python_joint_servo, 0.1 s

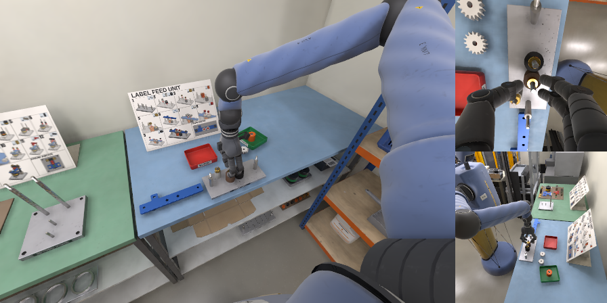R joints 112 41 -120 125 -68 6 -17, 610 -199 90, -2 0 -100, -99 -13 2, 29, tips 0 -26 177, 15 25 178, -15 25 178. Torso joints 704. Base. Camera 135 -32 674, 68 -22 -70, -32 -95 0
arm.servo_j([1.948, 0.707, -2.095, 2.185, -1.195, 0.097, -0.288])
arm.gripper.move(0.029)
arm.move_thumb(0.000, -0.026, 0.177)
arm.move_index(0.015, 0.025, 0.178)
arm.move_middle(-0.015, 0.025, 0.178)
torso.move(0.704)
base.move(0.000, 0.000, 0.000)

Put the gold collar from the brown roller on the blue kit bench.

arm.servo_j([1.930, 0.707, -2.098, 2.180, -1.186, 0.077, -0.292])
